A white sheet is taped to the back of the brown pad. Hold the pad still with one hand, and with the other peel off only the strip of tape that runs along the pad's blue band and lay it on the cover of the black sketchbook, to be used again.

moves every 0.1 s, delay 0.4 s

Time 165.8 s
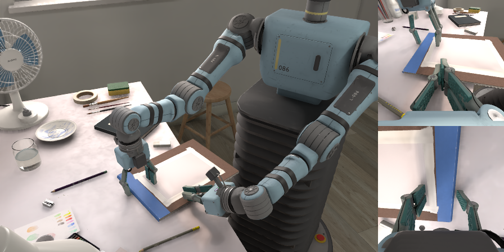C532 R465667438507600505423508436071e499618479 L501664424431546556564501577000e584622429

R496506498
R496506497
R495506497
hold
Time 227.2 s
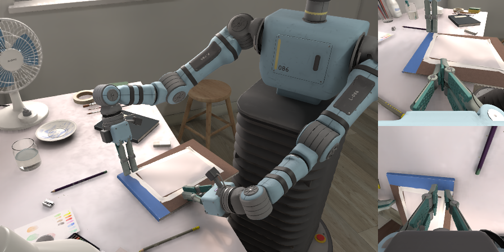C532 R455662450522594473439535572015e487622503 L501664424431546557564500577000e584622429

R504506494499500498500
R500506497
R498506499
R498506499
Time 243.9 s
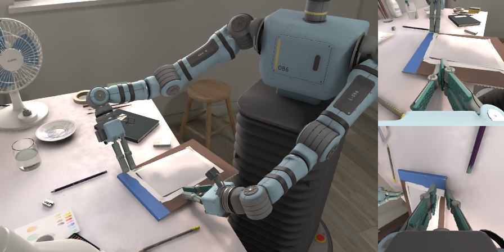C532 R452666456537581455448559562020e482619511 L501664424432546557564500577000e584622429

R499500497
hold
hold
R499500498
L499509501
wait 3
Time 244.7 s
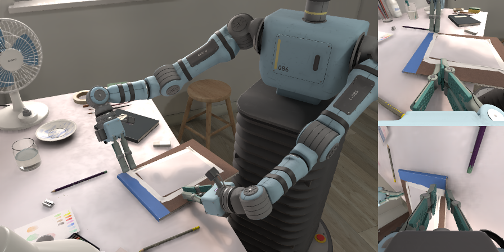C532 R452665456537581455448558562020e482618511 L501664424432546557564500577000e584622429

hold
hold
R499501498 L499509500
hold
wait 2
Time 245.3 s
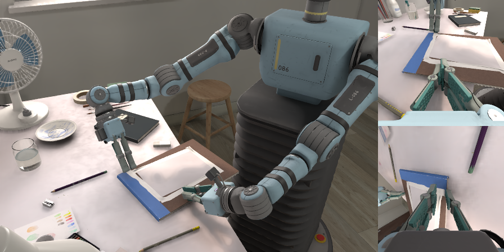C532 R452665456538581455448559562020e482618511 L501664424431546556564501577000e584622429

R499502498
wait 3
R498503499500500500497
R497504500500500500493
R497504501
hold
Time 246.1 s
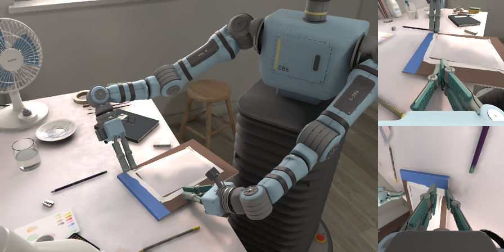C532 R452664456538581455448559562020e482619511 L501664424432546557564500577000e584622429

R498503500501500500497
R498504500501500500496
R497504500
hold
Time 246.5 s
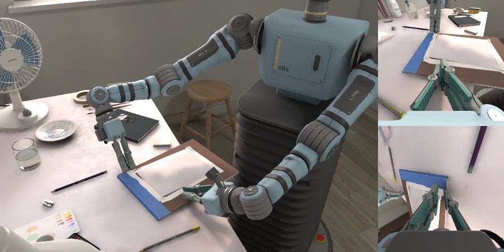C532 R452665456537581455447559561013e482619511 L501664424432546557564500577000e584622429

hold
hold
hold
R498503499500500499503
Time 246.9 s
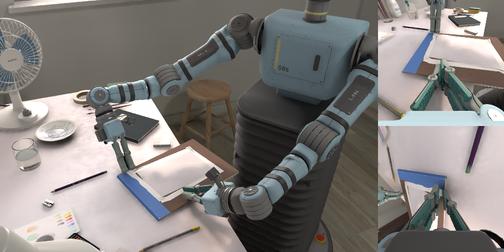C532 R451666457537581455447558562007e482619511 L501664424432546557564500577000e584622429

R498503499500500499493
R498503499500500500500
hold
R498502499
R498502499
hold
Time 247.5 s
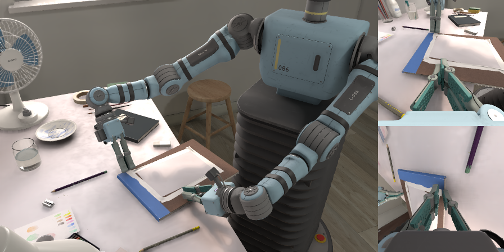C532 R451666457538581455448559562007e482618511 L501664424431546557564500577000e584622429

hold
hold
hold
hold
R498501498
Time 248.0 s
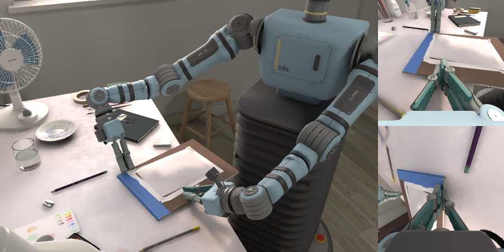C532 R451666457537581455447559562001e482618511 L501664424432546557564500577000e584622429

R498500498
R499499497
R499498497
R499498497
R498498497
R498499497
R498499497
hold
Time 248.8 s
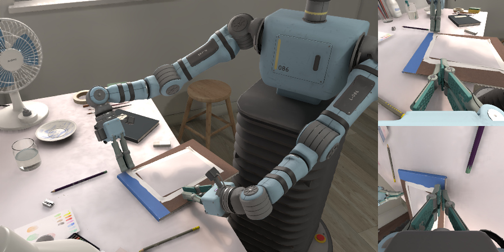C532 R451665457537581455447558562001e482618511 L501664424432546557564500577000e584622429

hold
hold
hold
R498500498
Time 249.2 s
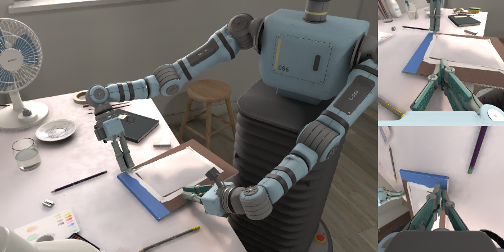C532 R451664456537581455447559562001e482618511 L501664424431546557564500577000e584622429

R498499497
R498499495
R499499495
R499498494
R499498495
R499499495
R499499496
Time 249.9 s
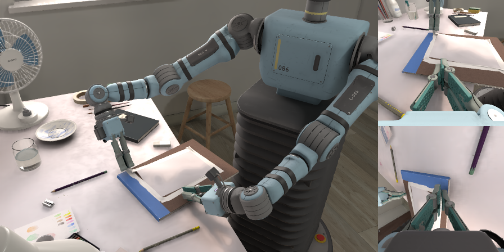C532 R451663455537581455447559562001e482618510 L501664424431546557564500577000e584622429

R498500497
R498501498
hold
hold
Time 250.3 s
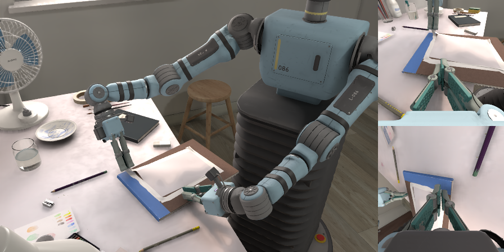C532 R452662454537581455447559562001e482617509 L501664424431546557564500577000e584622429

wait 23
R499501498
R499500497
R500498495499501499500
R501497494
R502495493498502498500
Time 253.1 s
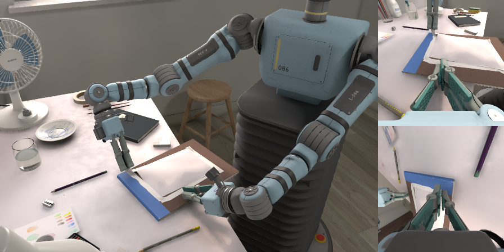C532 R452661453537581455447559562001e482617509 L501664424431546557564500577000e584622429

R503494492498502498500
R503492491498503498500
R504491490498504497500
R505490488497505497500
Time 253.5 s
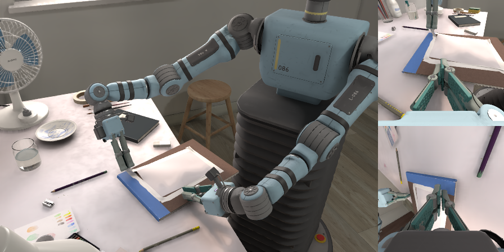C532 R452660452537581454448559562001e482617509 L501664424431546557564500577000e584622429

R506489487496506497500
R506489487496507497500
R506488487496508497500
R507488487496509497500
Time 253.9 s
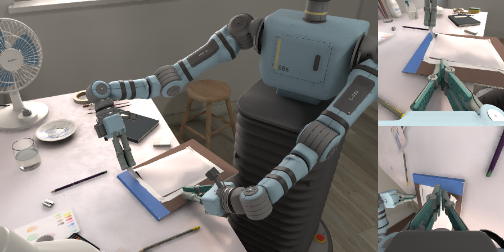C532 R454656449537578450452562562001e483619510 L501664424431546557564500577000e584622429

R507487486496510497500
R507487486495510497500
R507487485495511497500
R507487486495511497500
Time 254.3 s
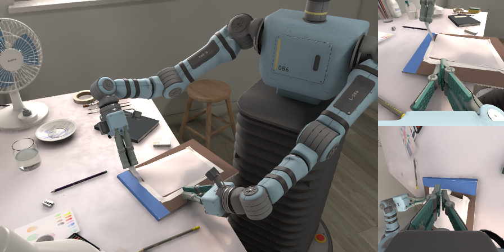C532 R458651444534575443460567563001e484622512 L501664424431546557564500577000e584622429

R508487486495512497500
R508487486495512498500
R507487486495512498500
R506488487495511498500
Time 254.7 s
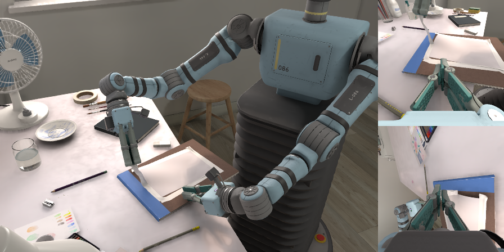C532 R461645439527570434472571564001e486625516 L501664424431546557564500577000e584622429

R507489487496511498500
R506490488496511499500
R505491488496511499500
R505492490497510499500
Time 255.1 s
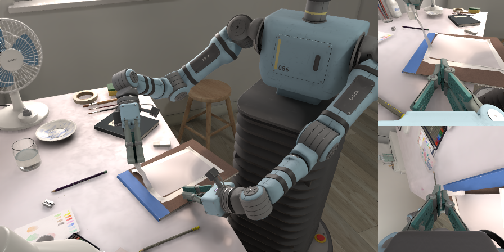C532 R465639434516565426485576563001e488628519 L501664424431546557564500577000e584622429

R504493490497509500500
R503495492498507500500
R502496493498505500500
R501497495498504499500
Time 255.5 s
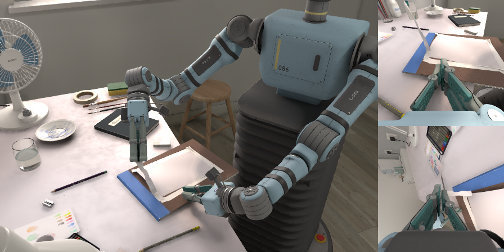C532 R468634429505561421496579561001e491632519 L501664424431546557564500577000e584622429

R500499496499503499500
hold
hold
hold
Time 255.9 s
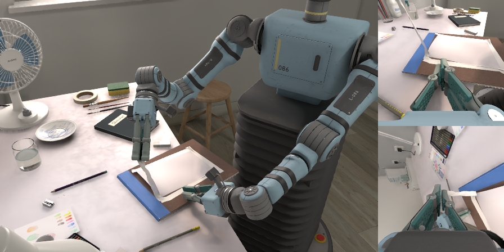C532 R471631426496558419502581558001e494634516 L501664424431546557564500577000e584622429

R498501498500501500500
R497500497
R497499495500502500500
R497498493500504500500
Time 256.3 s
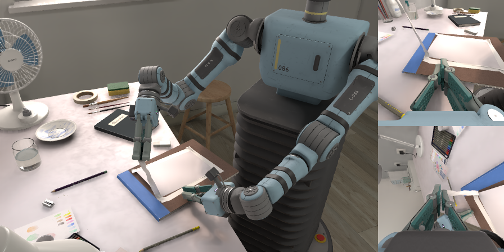C532 R471630426494557418504582557001e495635515 L501664424432546557564500577000e584622429

R497497492499505500500
R496495491499505500500
R496495490499506500500
R496495489499507500500
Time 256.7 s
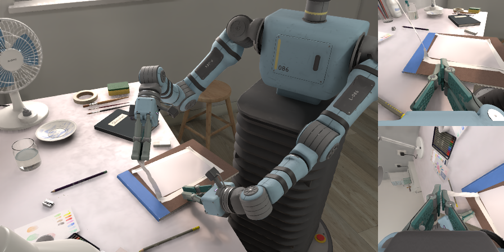C532 R471630425492557418505582557001e495635514 L501664424432546557564500577000e584622429

R496495489499507500500
R495494489499506500500
R496495490499506500500
R496495491499506500500
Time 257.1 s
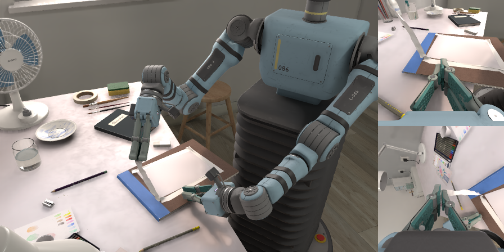C532 R470627422486556419509583555001e497635509 L501664424431546557564500577000e584622429

R496497492500505500500
R496498492500504500500
R497499494500503500500
R498499496
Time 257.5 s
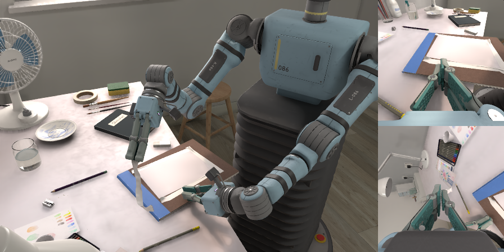C532 R469624418478555419514584553001e500636502 L501664424431546557564500577000e584622429

R498500497500501500500
hold
hold
R497502499
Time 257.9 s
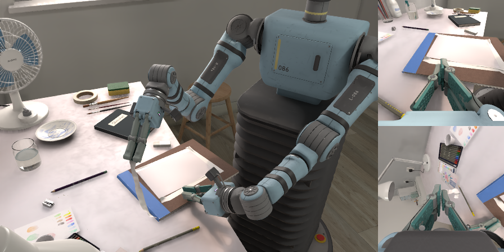C532 R469623416474555420516584552001e503635497 L501664424431546557564500577000e584622429

hold
R498502499500500499500
hold
hold
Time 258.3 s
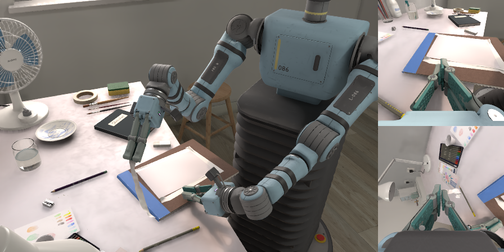C532 R469622415474554420516584552001e503635496 L501664424431546557564500577000e584622429

hold
hold
hold
hold
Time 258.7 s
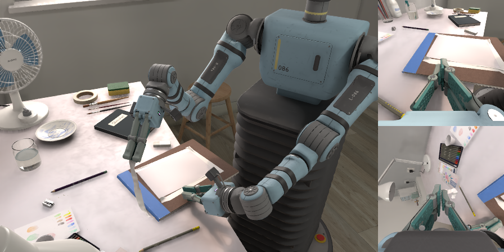C532 R469622415474554420516584552001e503635497 L501664424431546557564500577000e584622429

hold
hold
hold
hold
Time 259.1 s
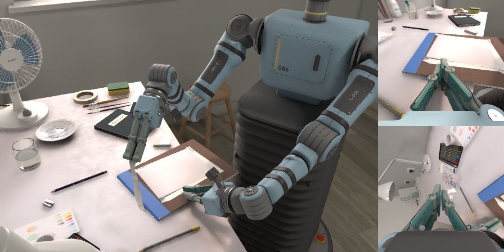C532 R469622415474554420517584552001e503635497 L501664424431546557564500577000e584622429

hold
hold
hold
hold
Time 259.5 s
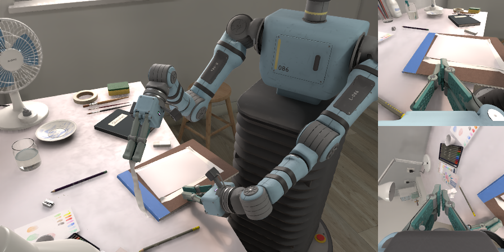C532 R469622415474554420517584552001e503635497 L501664424431546557564500577000e584622429

hold
hold
hold
hold
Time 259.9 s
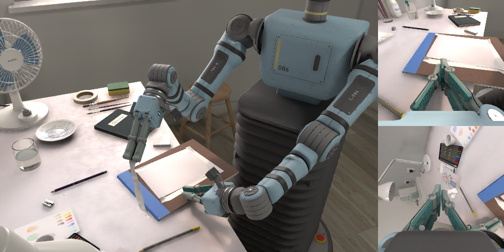C532 R469622415474554420517584552001e503635497 L501664424431546557564500577000e584622429

hold
hold
hold
hold
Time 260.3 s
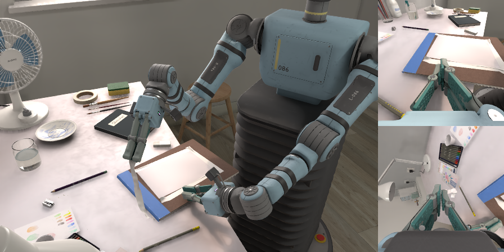C532 R469622415474554420517584552001e503635497 L501664424431546557564500577000e584622429

hold
hold
hold
hold
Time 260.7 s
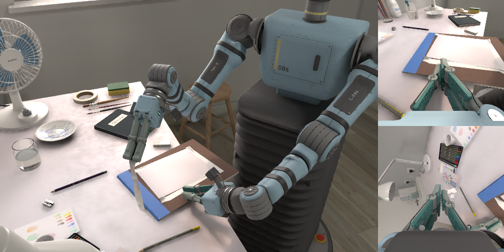C532 R469622415474554420517584552001e503635497 L501664424431546557564500577000e584622429

hold
hold
hold
hold
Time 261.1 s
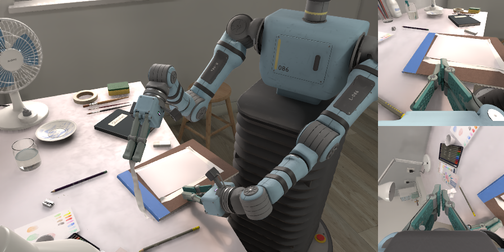C532 R469622415474554420517584552001e503635497 L501664424431546557564500577000e584622429

hold
hold
hold
hold
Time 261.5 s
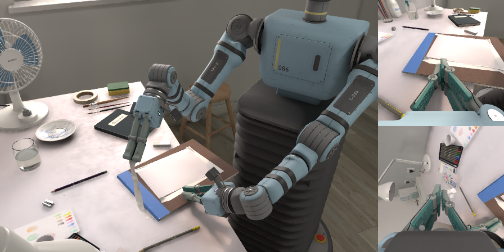C532 R469622415474554420517584552001e503635497 L501664424431546557564500577000e584622429

hold
hold
hold
hold
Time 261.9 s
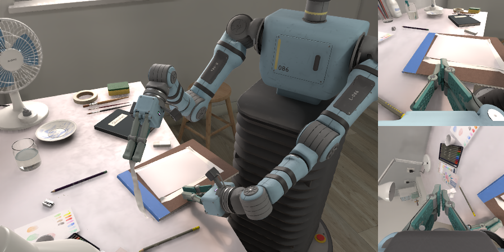C532 R469622415474554420517584552001e503635497 L501664424431546557564500577000e584622429

hold
hold
L499508501
R498503498e502499502 L499506501e500498501
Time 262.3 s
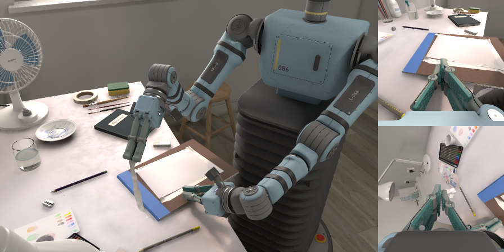C532 R469622415474554420517584552001e503635497 L501664424431546557564500577000e584622429

Re503498503 L499503501e500494501
Re503496504 L499499501e500492500
Re504496505 L499495501e500491501
Re504494505 L499491501e500489500
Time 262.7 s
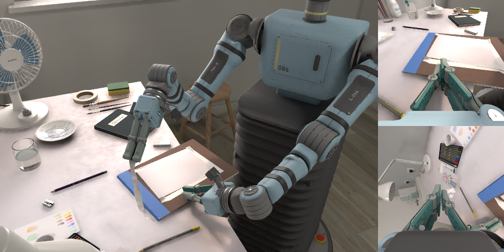C532 R469622415474554420517584552001e503635497 L501664424432546557564500577000e584622429

Re505493506 L501488500e500487500
Re506493506 L501486500e500486500
Re506491507 L501484500e500485500
Re507490508 L500483500e500483500
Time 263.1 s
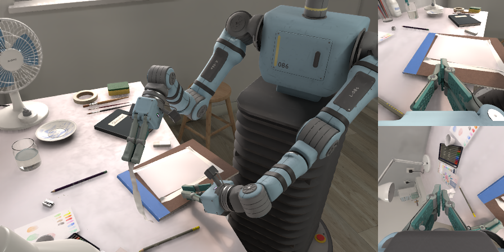C532 R468623415474555420517584552001e504634498 L501662424432547556564500577000e584619429

Re507489508 L500482500e500481500
R500501501e508488508 L500481500e500480500
Re508487508 L501479500e500479500
Re508486508 L501478501e500479500
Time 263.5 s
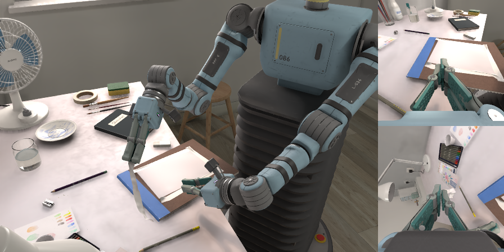C532 R468623415474555420517584552001e506631500 L501656424432547556564500577000e584614429

Re508485507 L500477501e500478500
Re508485507 L500477501e500479501
Re508484506 L500476500e500479501
Re508483506 L501476500e501479501
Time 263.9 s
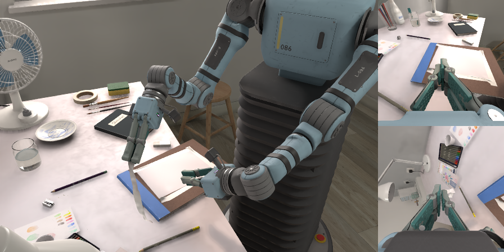C532 R468623415474555420517584552001e509625503 L501648424432547556564500577000e584606429

Re508482505 L500476500e500478500
Re508482505 L500475500e500478500
Re507483504 L500476500e500479501
Re507482504 L501478500e500479500
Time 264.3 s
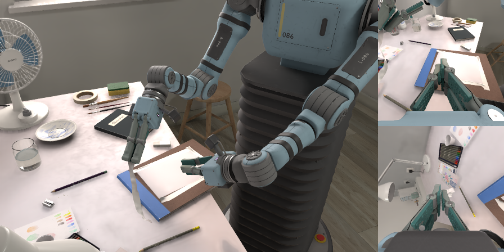C532 R468623415474555420517584552001e512619506 L501638424432547556564500577000e584597430

Re507482503 L501479501e500478500
Re506480503 L500477500e500477500
Re506481502 L500478500e500478500
Re505481502 L500479500e500478500
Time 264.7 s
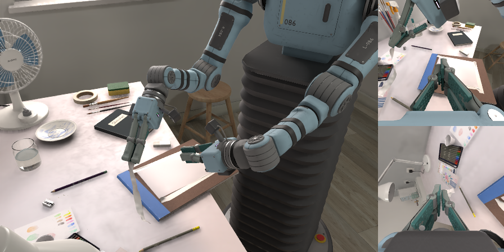C532 R468623415474555420517584552001e514612508 L501628424432547556564500577000e584588430

Re505480501 L501479500e500478499
Re505480500 L501480500e500477499
Re504479500 L501481500e500476498
Re504479499 L500484501e499475497
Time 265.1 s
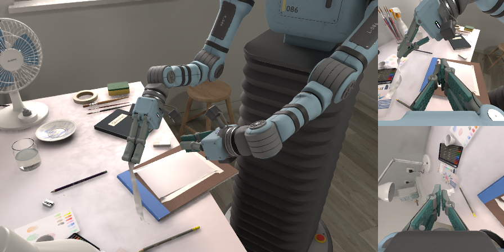C532 R468623415474555420517584552001e516604509 L501619424432547556564500577000e584579430

Re503482499 L500485500e499478498
Re502485499 L500486500e500484499
R500500501e502489499 L500488500e500489500
R500499500e501491499 L500490500e500491500
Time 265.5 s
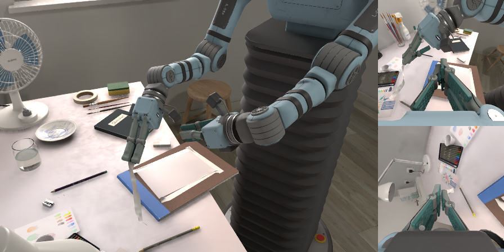C532 R468623415474555420517584552001e518596509 L501611424432547556564500577000e584570430

Re501492499 L500492500e500492500
L500493500e500494500
L500495500e500496500
Le500498500
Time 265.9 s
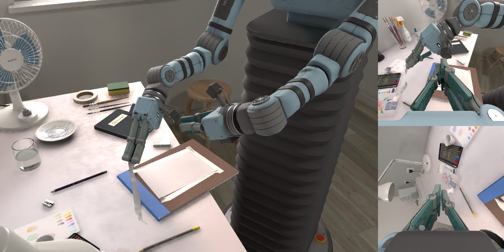C532 R468623415474555420517584552001e519589509 L501606424432547556564500577000e584563429

hold
L500499500
hold
hold
